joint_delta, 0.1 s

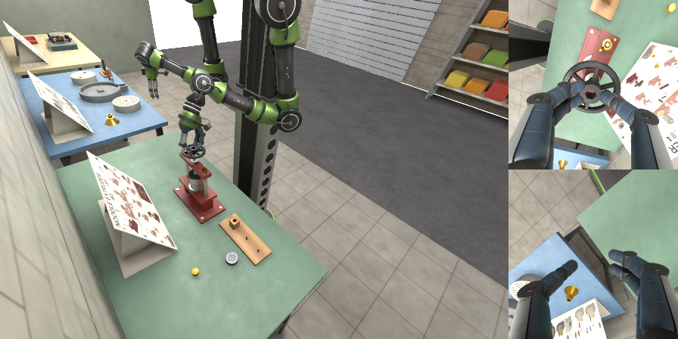R joints 46 -18 130 -38 -97 -115, 221 -461 280, 1 0 -100, 51 86 0, 45, tips 0 -31 145, 12 30 146, -12 30 146. L joints -34 -21 137 -30 -89 -136, 337 114 308, 0 0 -100, 96 29 0, 22, tips 0 19 145, 12 -20 146, -12 -21 146. Torso joints 796. Base. Camera 693 789 856, -55 -52 -65, -74 67 9

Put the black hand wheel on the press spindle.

Rt500501500i500500500m500500500 L499498490496507512486t500489496i500509497m500510497 B500500500
